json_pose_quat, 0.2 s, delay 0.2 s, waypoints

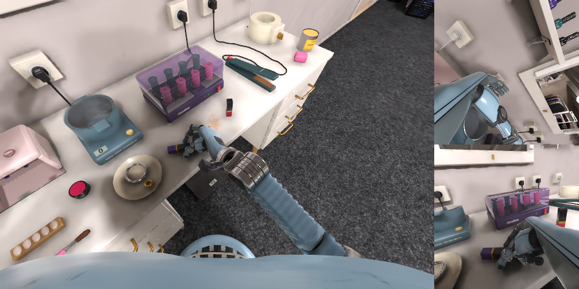R 432 101 19, -12 71 -69, 99 16 0, 13, tips 17 63 127, 16 115 127, 7 70 82, -9 63 71, -20 61 63. L 394 422 318, 76 -64 11, -63 -69 36, 108, tips 16 -23 126, 25 -155 127, 7 -155 127, -11 -156 122, -28 -156 103. Camera 138 1 501, 53 1 -85, 1 -100 0
{"right": {"position": [0.432, 0.101, 0.019], "rotation": [0.298, -0.596, -0.701, -0.253], "gripper": 0.013, "thumb": [0.017, 0.063, 0.127], "index": [0.016, 0.115, 0.127], "middle": [0.007, 0.070, 0.082], "ring": [-0.009, 0.063, 0.071], "little": [-0.020, 0.061, 0.063]}, "left": {"position": [0.394, 0.422, 0.318], "rotation": [0.378, 0.658, -0.109, 0.642], "gripper": 0.108, "thumb": [0.016, -0.023, 0.126], "index": [0.025, -0.155, 0.127], "middle": [0.007, -0.155, 0.127], "ring": [-0.011, -0.156, 0.122], "little": [-0.028, -0.156, 0.103]}}

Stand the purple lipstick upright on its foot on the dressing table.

{"right": {"position": [0.435, 0.102, 0.014], "gripper": 0.001, "thumb": [0.017, 0.070, 0.127], "index": [0.016, 0.106, 0.127], "middle": [0.007, 0.068, 0.081]}, "left": {"position": [0.394, 0.421, 0.318]}}
